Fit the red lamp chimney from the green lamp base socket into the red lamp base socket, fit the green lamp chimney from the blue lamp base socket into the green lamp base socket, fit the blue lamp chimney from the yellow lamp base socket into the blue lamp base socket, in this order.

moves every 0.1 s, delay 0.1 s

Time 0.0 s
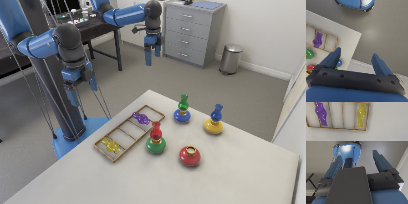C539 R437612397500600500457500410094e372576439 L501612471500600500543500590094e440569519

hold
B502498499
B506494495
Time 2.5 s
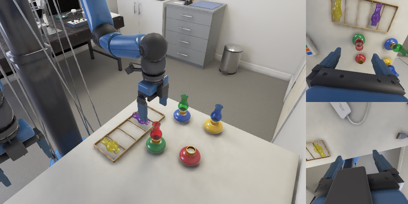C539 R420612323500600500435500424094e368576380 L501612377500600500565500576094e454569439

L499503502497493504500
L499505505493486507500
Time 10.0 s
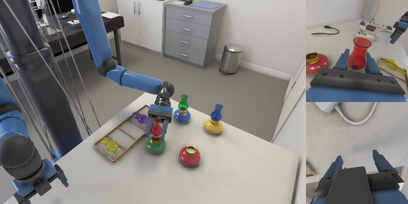C539 R420652323500600500435500424094e368616380 L502639372478526406403500523047e444615462

L499488500
hold
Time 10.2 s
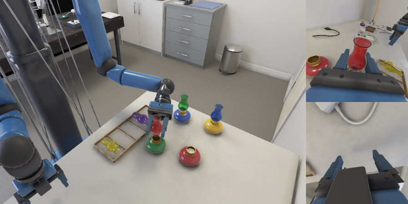C539 R420652323500600500435500424094e368616380 L502635371478526406403500523047e444615462

L500499500499500500500
hold
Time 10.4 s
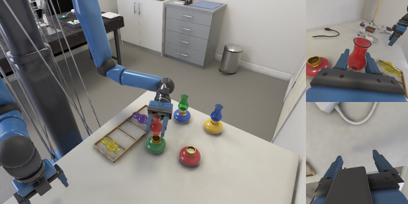C539 R420652323500600500435500424094e368616380 L502635371478526406403500523047e444615462

hold
L511500495500495500500
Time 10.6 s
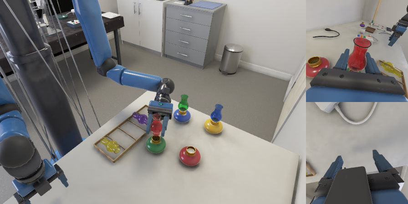C539 R420652323500600500435500424094e368616380 L502635371478525406403500523047e444615462

L523501491500489500500
L532501488500485500500
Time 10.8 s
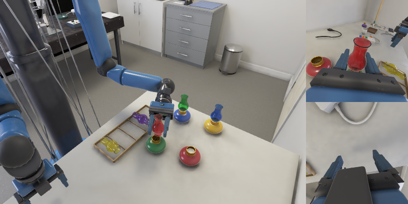C539 R420652323500600500435500424094e368616380 L507635369485525404401500516047e445615461

L536501486500482500500
L538501485501481500500
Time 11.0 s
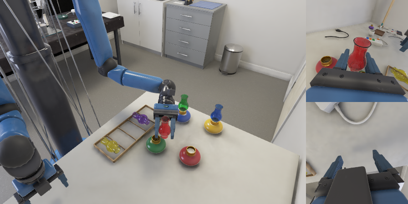C539 R420652323500600500435500424094e368616380 L513635367494525403400500506047e446615461

L538501486501481500500
L538500487500481499500
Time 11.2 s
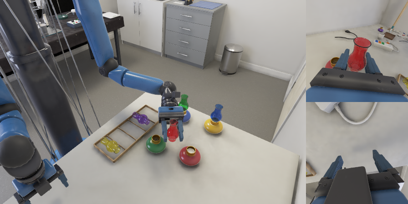C539 R420652323500600500435500424094e368616380 L523636363511526404401500489047e448615459

L536501487500481499500
L532502489500483500500
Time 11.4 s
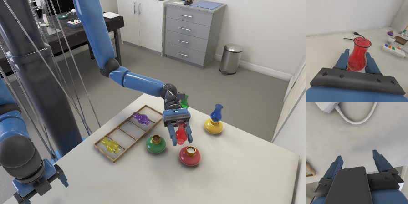C539 R420652323500600500435500424094e368616380 L530636361521525406402500478047e449614458

L526503492500487500500
L516508495500492500500
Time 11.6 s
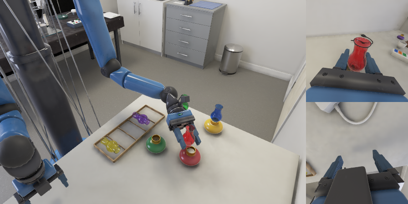C539 R420652323500600500435500424094e368616380 L536637358532525409406500467047e451614456

L508512498500496500500
L503508500
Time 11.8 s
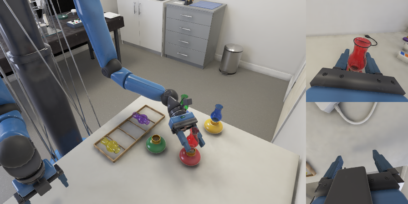C539 R420652323500600500435500424094e368616380 L539639357536525410407500463047e452613455

hold
hold
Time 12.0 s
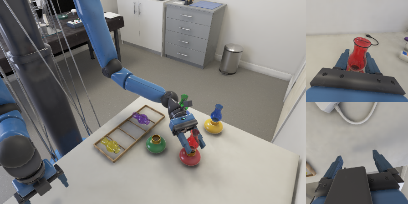C539 R420652323500600500435500424094e368616380 L540640358537525410407500462047e453613454

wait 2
L499502500
L499504499
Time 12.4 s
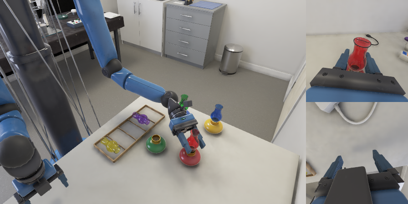C539 R420652323500600500435500424094e368616380 L539640358537525410407500462047e453613454

L499505499
L500504500
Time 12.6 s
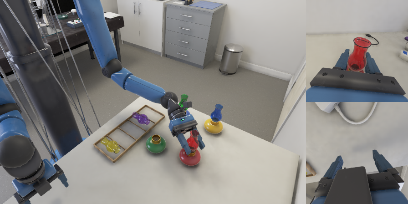C539 R420652323500600500435500424094e368616380 L539642357537526410407500462047e453613454

L500505500
L500507500
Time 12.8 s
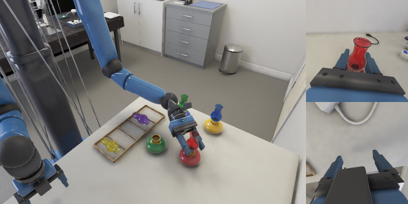C539 R420652323500600500435500424094e368616380 L539643357536525410407500462047e453613454

L500507500
L500506500
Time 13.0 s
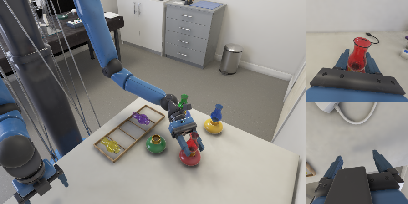C539 R420652323500600500435500424094e368616380 L539644357536525410407500462047e453613454

hold
hold
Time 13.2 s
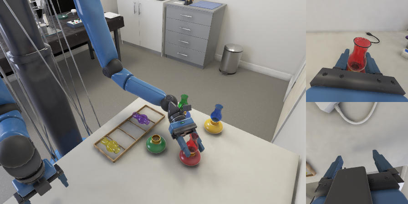C539 R420652323500600500435500424094e368616380 L539645357537525410407500462047e453613454

hold
L499501501500500500532
hold
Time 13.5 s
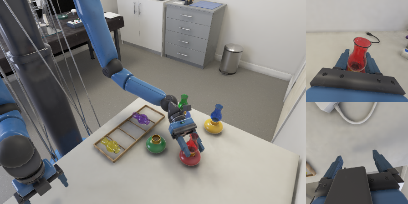C539 R420652323500600500435500424094e368616380 L539645357537525410407500462047e453613454

hold
L500499500
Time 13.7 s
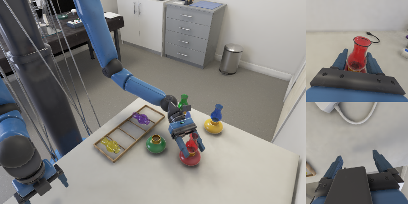C539 R420652323500600500435500424094e368616380 L539646357536526410407500462062e453613454

hold
hold
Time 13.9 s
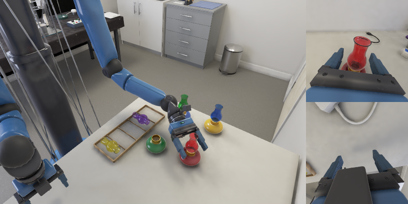C539 R420652323500600500435500424094e368616380 L539646357537525410407500462079e453613454

hold
hold
L499485503
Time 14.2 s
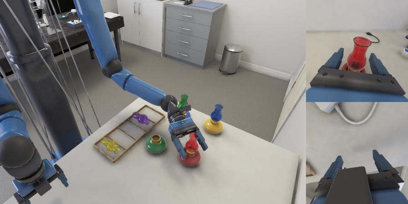C539 R420652323500600500435500424094e368616380 L539645357537525410407500462079e453613454

L498469505
L497459508
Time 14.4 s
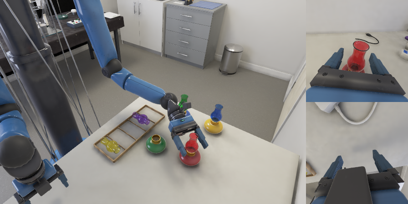C539 R420652323500600500435500424094e368616380 L539641358537525410407500462079e452613454

L497454510
L496459516
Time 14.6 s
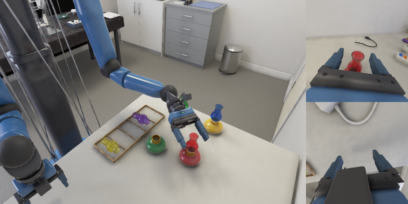C539 R420652323500600500435500424094e368616380 L538631360537525411407500462079e450614456

L496468523
L496481534
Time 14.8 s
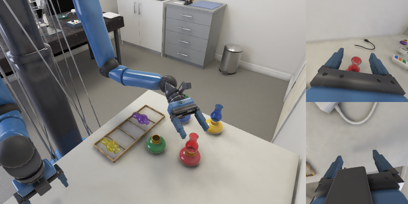C539 R420652323500600500435500424094e368616380 L537623364537526411407500462079e449614458

L495491542
L494497547
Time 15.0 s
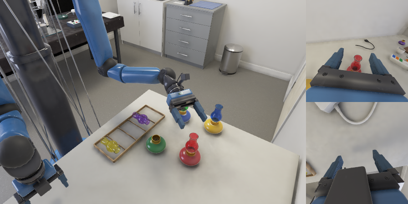C539 R420652323500600500435500424094e368616380 L536620372537526411407500462079e446615461

L495499550
L495501550
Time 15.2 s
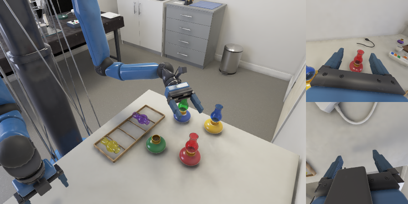C539 R420652323500600500435500424094e368616380 L535619383537526411407500462079e441616464

L495501549
L496500550
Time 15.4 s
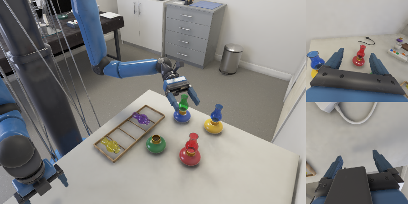C539 R420652323500600500435500424094e368616380 L534619394537525411407500462079e437616466

L496501550
L496504549
